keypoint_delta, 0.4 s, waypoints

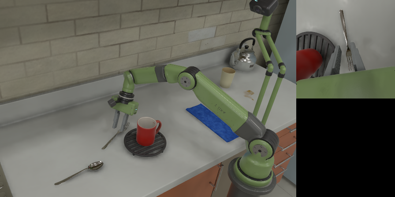R -63 811 980, -18 93 -32, -89 -2 45, 27. Camera 846, 4 55 84, 100 -8 0

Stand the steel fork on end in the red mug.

R461491431558516593540516599
